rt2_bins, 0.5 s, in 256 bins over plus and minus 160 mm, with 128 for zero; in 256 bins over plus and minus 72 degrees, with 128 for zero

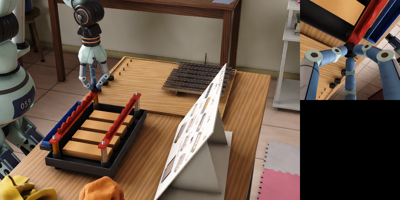R 382 -62 914, 0 0 -100, -100 -4 0, 15, tips 0 -14 146, 14 7 146, -14 9 146. Base. Camera 1010 -1247 1585, -30 82 -48, 94 33 -1

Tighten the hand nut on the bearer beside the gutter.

0 128 128 132 128 128 190 203 128 116 131 141 135 133 116 135 133 128 128 128
